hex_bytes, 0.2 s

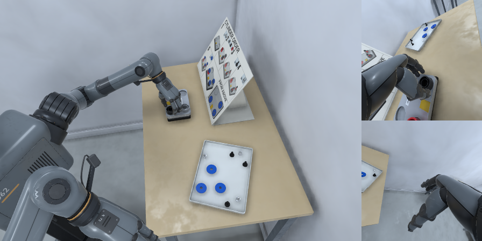R -166 606 160, 0 100 0, 89 0 -45, 96, tips 17 -13 122, 29 106 123, 6 107 125, -18 107 121. L -122 854 758, 0 100 0, -74 0 67, 48, tips 17 -14 124, 26 -79 125, 6 -79 125, -13 -40 65. Base. Camera 915, -7 78 62, 100 9 0

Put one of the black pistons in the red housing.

8008008008008008000008008008008008008008008008008008008008056C973C800802837A6A7FE7878007EF874800800874801800800800800800800
